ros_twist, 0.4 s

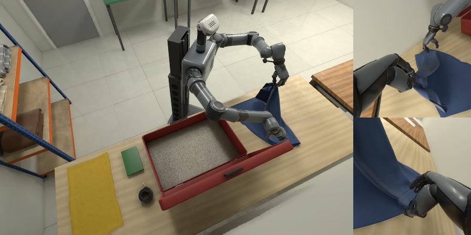R 695 -251 66, -1 1 -100, 86 51 -1, 54, tips 17 12 124, 27 82 124, 6 82 125, -16 83 121. L 585 22 261, 1 0 -100, -80 60 -1, 0, tips 18 -45 120, 25 -60 125, 6 -59 125, -13 -53 121. Base. Camera 359 -988 1172, -25 47 -85, 91 42 -4

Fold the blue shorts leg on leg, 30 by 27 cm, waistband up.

right_twist: {linear: {x: 0.000, y: 0.009, z: -0.063}, angular: {x: -0.02, y: 0.01, z: -0.27}}
right_gripper: {position: 0.054}
right_thumb: {thumb_x: 0.000, thumb_y: 0.000, thumb_z: 0.000}
right_index: {index_x: 0.000, index_y: 0.000, index_z: 0.000}
right_middle: {middle_x: 0.000, middle_y: 0.000, middle_z: 0.000}
right_ring: {ring_x: 0.000, ring_y: 0.000, ring_z: 0.000}
left_twist: {linear: {x: 0.000, y: 0.000, z: 0.000}, angular: {x: 0.00, y: 0.00, z: 0.00}}
left_gripper: {position: 0.000}
left_thumb: {thumb_x: 0.000, thumb_y: 0.000, thumb_z: 0.000}
left_index: {index_x: 0.000, index_y: 0.000, index_z: 0.000}
left_middle: {middle_x: 0.000, middle_y: 0.000, middle_z: 0.000}
left_ring: {ring_x: 0.000, ring_y: 0.000, ring_z: 0.000}
cmd_vel: {linear: {x: 0.000, y: 0.000}, angular: {z: 0.000}}
